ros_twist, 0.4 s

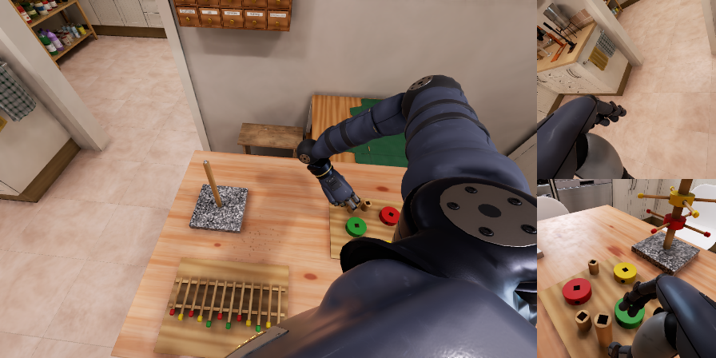R 298 -501 119, -11 -52 -85, -98 22 0, 41, tips 15 19 124, 24 75 125, 6 75 125, -10 41 66, -22 39 60. L 498 384 506, 0 0 -100, -100 0 0, 96, tips 15 12 123, 21 -106 124, 4 -106 125, -13 -107 122, -28 -104 102. Base. Head -35 53. Camera 112 -43 770, 49 -35 -80, -58 -81 0

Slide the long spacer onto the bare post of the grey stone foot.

right_twist: {linear: {x: -0.038, y: -0.072, z: 0.003}, angular: {x: -0.02, y: 0.02, z: 0.02}}
right_gripper: {position: 0.041}
right_thumb: {thumb_x: 0.000, thumb_y: 0.000, thumb_z: 0.000}
right_index: {index_x: 0.000, index_y: 0.000, index_z: 0.000}
right_middle: {middle_x: 0.000, middle_y: 0.000, middle_z: 0.000}
right_ring: {ring_x: 0.000, ring_y: 0.000, ring_z: 0.000}
right_little: {little_x: 0.000, little_y: 0.000, little_z: 0.000}
left_twist: {linear: {x: 0.000, y: -0.001, z: 0.000}, angular: {x: 0.00, y: 0.00, z: 0.00}}
left_gripper: {position: 0.096}
left_thumb: {thumb_x: 0.000, thumb_y: 0.000, thumb_z: 0.000}
left_index: {index_x: 0.000, index_y: 0.000, index_z: 0.000}
left_middle: {middle_x: 0.000, middle_y: 0.000, middle_z: 0.000}
left_ring: {ring_x: 0.000, ring_y: 0.000, ring_z: 0.000}
left_little: {little_x: 0.000, little_y: 0.000, little_z: 0.000}
cmd_vel: {linear: {x: 0.000, y: 0.000}, angular: {z: 0.000}}
head: {pan: 0.00, tilt: 0.00}
